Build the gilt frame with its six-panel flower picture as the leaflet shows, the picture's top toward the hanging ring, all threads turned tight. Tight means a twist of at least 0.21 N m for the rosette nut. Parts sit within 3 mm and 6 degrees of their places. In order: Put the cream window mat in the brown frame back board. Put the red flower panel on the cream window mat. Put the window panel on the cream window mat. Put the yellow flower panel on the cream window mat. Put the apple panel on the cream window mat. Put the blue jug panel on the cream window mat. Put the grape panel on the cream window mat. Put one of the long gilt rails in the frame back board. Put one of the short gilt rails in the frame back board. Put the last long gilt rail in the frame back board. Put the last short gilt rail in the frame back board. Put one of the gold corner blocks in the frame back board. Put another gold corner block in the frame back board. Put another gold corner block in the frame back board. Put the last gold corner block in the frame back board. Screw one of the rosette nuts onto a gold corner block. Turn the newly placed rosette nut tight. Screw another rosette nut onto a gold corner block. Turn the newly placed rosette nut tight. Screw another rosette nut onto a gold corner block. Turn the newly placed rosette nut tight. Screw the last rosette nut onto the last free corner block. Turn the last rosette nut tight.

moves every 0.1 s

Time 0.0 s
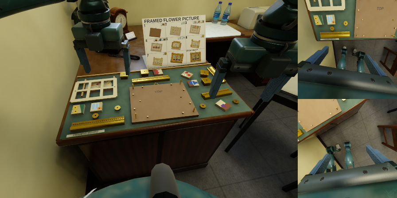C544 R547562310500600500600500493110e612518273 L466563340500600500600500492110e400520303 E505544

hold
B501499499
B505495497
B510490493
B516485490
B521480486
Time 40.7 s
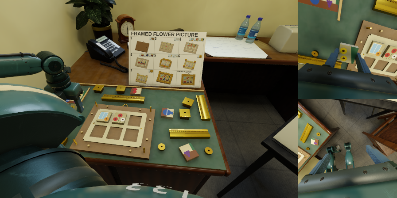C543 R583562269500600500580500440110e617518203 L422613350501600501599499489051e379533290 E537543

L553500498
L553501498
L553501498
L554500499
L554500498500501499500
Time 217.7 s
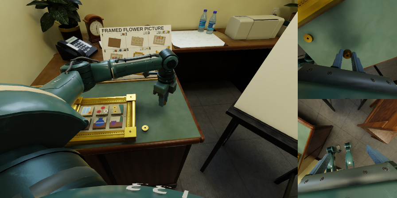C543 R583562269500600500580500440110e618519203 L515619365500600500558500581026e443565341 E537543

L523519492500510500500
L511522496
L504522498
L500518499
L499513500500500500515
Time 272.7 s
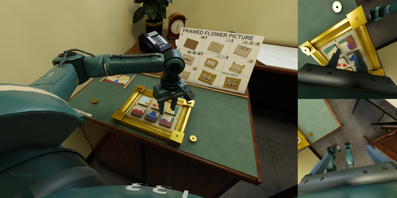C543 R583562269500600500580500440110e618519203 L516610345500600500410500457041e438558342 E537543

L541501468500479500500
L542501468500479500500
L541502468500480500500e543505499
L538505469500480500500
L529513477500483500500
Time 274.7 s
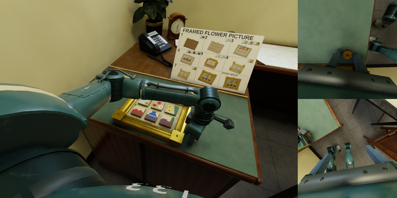C543 R583562269500600500580500440110e618519203 L540630325501600499439500421041e465571338 E537543

L500502500
hold
L500500500500500500460
L500500500500500500460
L500500500500500500460
hold
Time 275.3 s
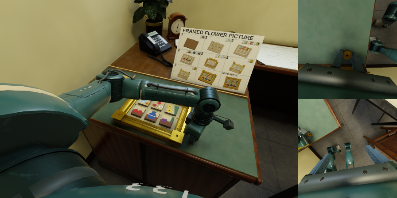C543 R583562269500600500580500440110e618519203 L540630325501600499439500421026e465572338 E537543

hold
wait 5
L500491500
L500481500500498500500
L500478500500491500500
L500482500500482500500
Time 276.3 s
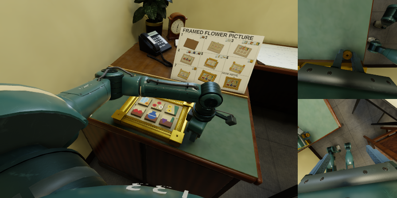C543 R583562269500600500580500440110e618519203 L540624325501600499443500418026e465570339 E537543

L499485500500473500500
L498485500500466500500
L496487499500463500500
L494488499500463500500e495499501
L491490499500463500500e492498502
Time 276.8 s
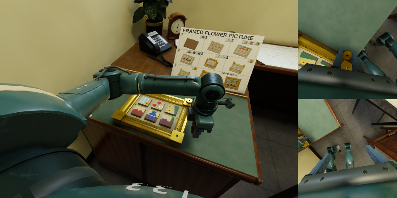C543 R583562269500600500580500440110e618519203 L539617325502600500497500400026e464570339 E537543

L489491499499462500500
L488494498499462500500
L487496498500463500500
L486498498500463500500
L486499498500462500500
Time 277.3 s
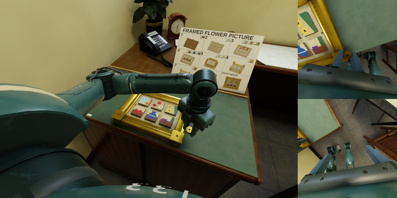C543 R583562269500600500580500440110e618519203 L532614324502600500560499420026e458571339 E537543

L486499499499462501500
L486500498499463501500
L485500498500463501500e487503499
L486501498500464500500e486494502
L490504498500468500500e488493503
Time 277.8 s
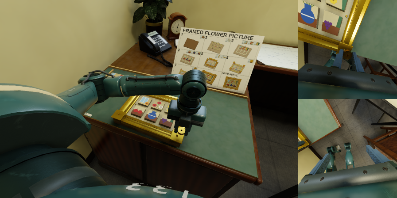C543 R583562269500600500580500440110e618519203 L525614323501600500597499475026e451573338 E537543

L493507499499475500500e492500500
L496506499499485500500
hold
L500500500
hold
hold
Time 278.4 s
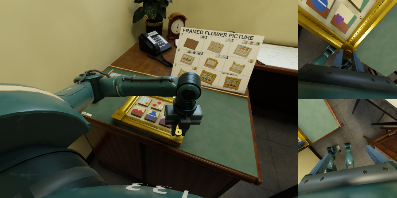C543 R583562269500600500580500440110e618519203 L523616323501600499600499499026e449573338 E537543

hold
hold
L501500499
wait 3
L499501500
L499502499501500501500
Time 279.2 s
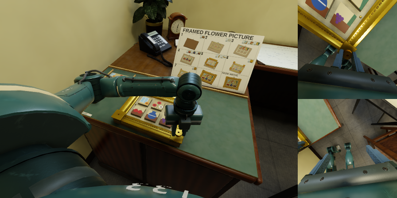C543 R583562269500600500580500440110e618519203 L523616323501600499600499499026e449573338 E537543

hold
hold
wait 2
L501499501
hold
hold
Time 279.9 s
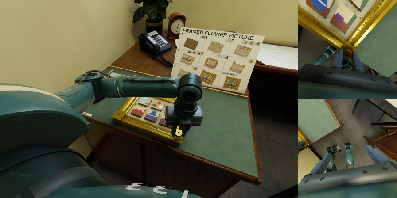C543 R583562269500600500580500440110e618519203 L523616323500600500600500499026e450573338 E537543

hold
L499501501
L499503501
L499503501
L499503501
L500504501
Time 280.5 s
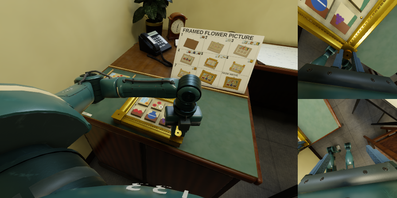C543 R583562269500600500580500440110e618519203 L523618323500600500600500499026e449574338 E537543

L500505501
L500503500
hold
hold
L500501500500507500500
L500501500500518500500
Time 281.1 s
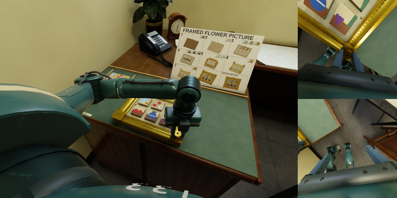C543 R583562269500600500580500440110e618519203 L523619323500600500600500495025e449574338 E537543

L500501500499535500500
L500501500499549500500
L500501500500556500500
L500501500500557500500
L501501500499557500500
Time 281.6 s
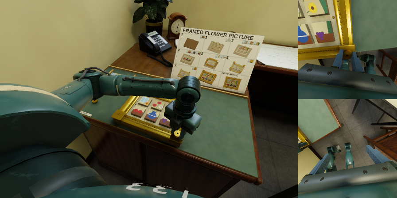C543 R583562269500600500580500440110e618519203 L523619323500600500564499423025e449570339 E537543

L501501500499558500500e500489504
L501501500500558500500
L501500500500558500500
L501500500499558500500
L501500500499558500500
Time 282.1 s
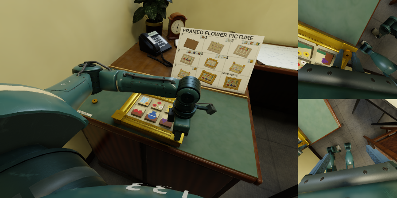C543 R583562269500600500580500440110e618519203 L523619323500600500467500406025e449566341 E537543

L501500500500558500500
L501500500500558500500
L501500500499558500500e501490503
L501500500499557500500
L501500500499557500500
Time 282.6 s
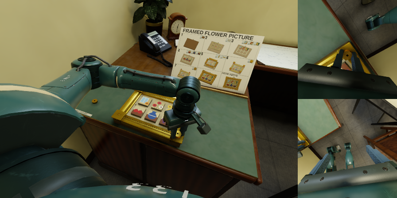C543 R583562269500600500580500440110e618519203 L523619323500600500402500480025e449562342 E537543

L501500500500558500500
L501500500500558500500
L501500500500558500500
L501500500500558500500
L501500500500558500500
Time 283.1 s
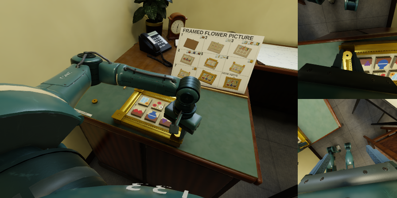C543 R583562269500600500580500440110e618519203 L523619323500600500432501574025e449559343 E537543

L501500500500558500500e502491502
L501500500499554500500
L501500500500535500500
L501500500500514500500
hold
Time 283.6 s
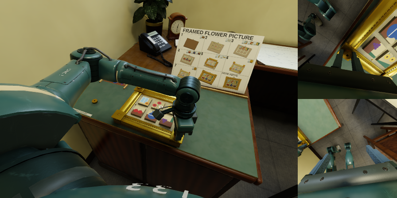C543 R583562269500600500580500440110e618519203 L523619323500600499498501600025e450556343 E537543

hold
L501500499500492500510
L501500499500482500509
L500500500500465500500
L499500500500451500500
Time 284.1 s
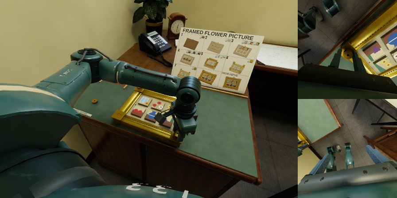C543 R583562269500600500580500440110e618519203 L523619323500600499473501596034e450557343 E537543

L499500500500444500500
L500500500500442500500
L500500501500442500500e500504499
L500500500500442500500
L500500500500443500500
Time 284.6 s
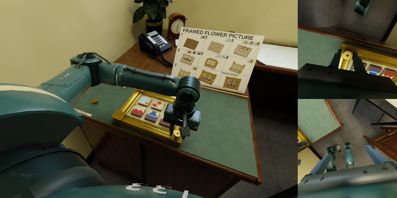C543 R583562269500600500580500440110e618519203 L523619323501600499404501527034e449560343 E537543

L500500500500443501500
L500500500500442501500
L500500500500442500500
L500500500501443500500e498504499
L500501500500443500500
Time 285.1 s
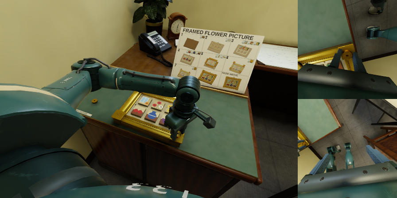C543 R583562269500600500580500440110e618519203 L523619323501600499427500432034e449564341 E537543

L500500500500442500500
L500500500500442500500
L500500500500442500500
L500500500500443500500
L500500500500443500500e501505498
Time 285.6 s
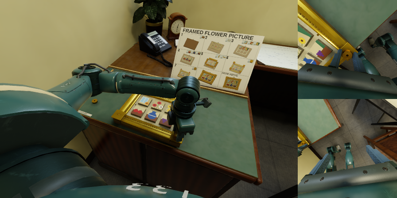C543 R583562269500600500580500440110e618519203 L523619323501600499521499402034e448569340 E537543

L500500499500442501500
L500500500500442500500
L500501500500443500500
L499501501500443500500
L500500500500442500500
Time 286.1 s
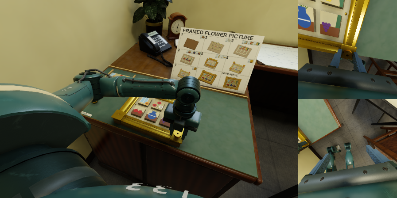C543 R583562269500600500580500440110e618519203 L523619323501600499594499467034e448573338 E537543

L500500500500442500500
L500500499500443500500e501508496
L500500500500443500500
L500500500501447500466
L500501500500473501500
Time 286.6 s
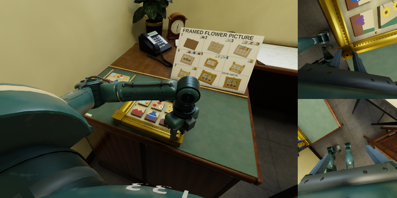C543 R583562269500600500580500440110e618519203 L523619323501600499578500563032e449578336 E537543

L500500500500503500500
L500500500500530500500
L500500500500546500500
L500500500500554500500e499487506
L500499500500555500500
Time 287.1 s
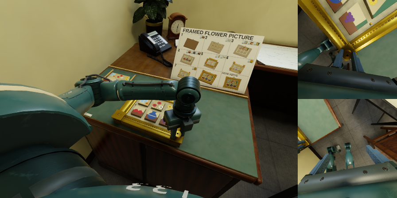C543 R583562269500600500580500440110e618519203 L523619323500600499598500518025e449575337 E537543

L500499500500554500500
L500499500500554500500
L500499500500554500500
L500499500499554500500
L500499500499554500500
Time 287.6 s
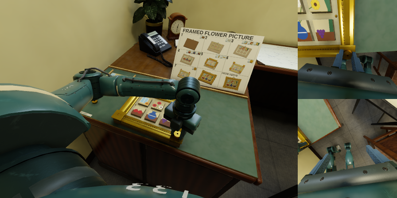C543 R583563269500600500580500440110e618519203 L523619323500600500570499429025e448571339 E537543

L500499500500555500500
L500499500500555500500e500490504
L500499500499554500500
L500499500499554500500
L500499500500554500500
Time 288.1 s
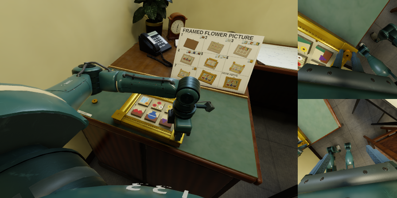C543 R583562269500600500580500440110e618519203 L523619323501600499481500402025e448567341 E537543

L500499499500554500500
L500499499500554500500
L501499499499555500500e501491503
L501499499499555500500
L500499499500554500500
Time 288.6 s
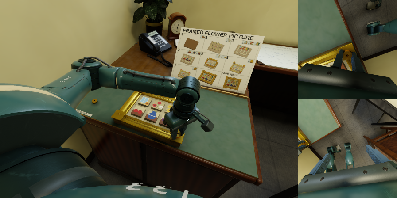C543 R583562269500600500580500440110e618519203 L523619323501600499408500460025e449563342 E537543

L500499499500554500500
L500499499500554500500
L501499499500555500500
L501499499500555500500e502492502
L501499499500554500500
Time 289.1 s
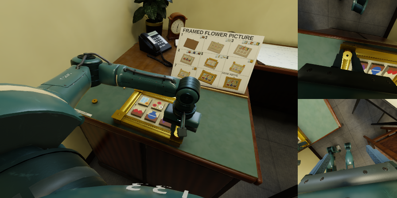C543 R583562269500600500580500440110e618519203 L523619323501600500415501553025e449560343 E537543

L501499499500554500500
L501499499500554500500
L501499499500555500500
L501498499500551500500
L501498499500533500500
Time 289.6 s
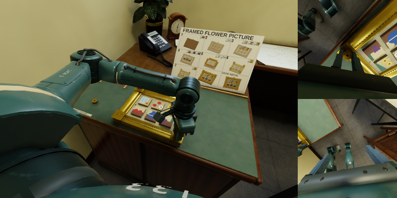C543 R583562269500600500580500440110e618519203 L523619323501600500494500600025e449557343 E537543

L501498499500513500500
hold
hold
L501498499500492500510
L500498499500482500509e501499500
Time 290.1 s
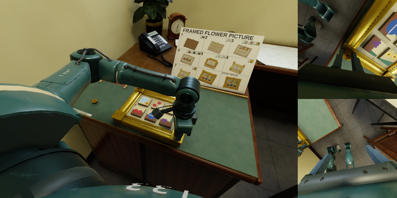C543 R583562269500600500580500440110e618519203 L523619323501600500503500600026e449557343 E537543

L500499499500465500500
L499501500500451500500
L499501501500444500500
L500500501500442500500e500504499
L500500500500442500500
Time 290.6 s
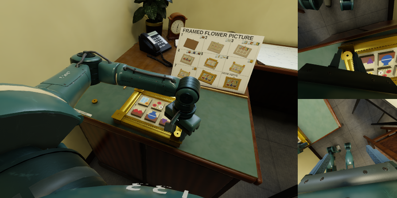C543 R583562269500600500580500440110e618519203 L522619323501600499428501570034e449559343 E537543

L500500500500442500500
L500500500500443500500
L500500500500443501500
L500500500500442500500
L500500500500442500500e500504499
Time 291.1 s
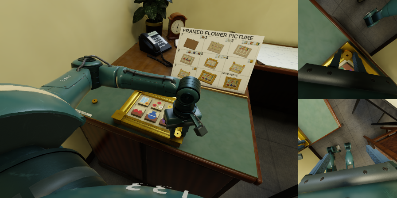C543 R583562269500600500580500440110e618519203 L523619323500600499403500474034e449563342 E537543

L500500500500443500500
L500500500500443500500
L500500500500442500500
L500500500500442500500
L500500500500442500500
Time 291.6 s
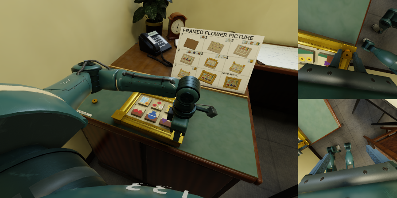C543 R583562269500600500580500440110e618519203 L523619323501600499472500404034e448566341 E537543

L500500500500443500500e500506498
L500500500500443500500
L500500500500443500500
L500501499500442500500
L500500500500442500500
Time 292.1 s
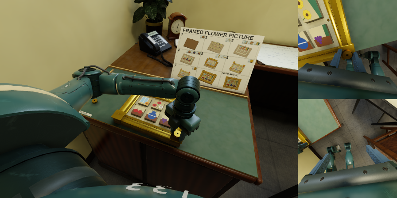C543 R583562269500600500580500440110e618519203 L523619323501600499568499427034e448570339 E537543

L500500500500442500500e500507497
L500500500500442500500
L500500500500443500500
L499500500500443500500
L500501500500442500500
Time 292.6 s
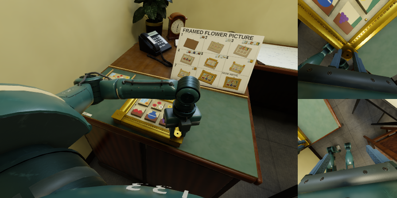C543 R583562269500600500580500440110e618519203 L523619323501600499598499521034e448575337 E537543

L500501500500447501466
L500500500500473500500e501502499
L500500500500504500500
L499499500500532500500
L499499500500549500500
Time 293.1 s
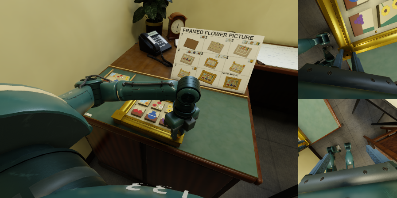C543 R583562269500600500580500440110e618519203 L523619323501600499589500546025e449576337 E537543

L500499500500557500500
L500499500500558500500
L500499500500557500500
L500499500500558500500e500488505
L500499500500558500500
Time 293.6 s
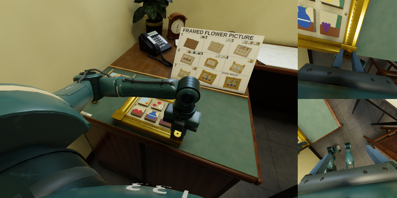C543 R583562269500600500580500440110e618519203 L523619323500600499585499448025e448571339 E537543

L500499500500558500500
L500499500500557500500
L500499500500557500500
L500499500499558500500
L500499499499558500500e501490503
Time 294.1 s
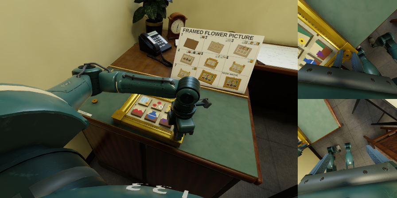C543 R583562269500600500580500440110e618519203 L522619323501600500499500400025e448567340 E537543

L501499499500558500500
L501499499500558500500
L501499499500558500500
L500499499499557500500
L500499499499558500500
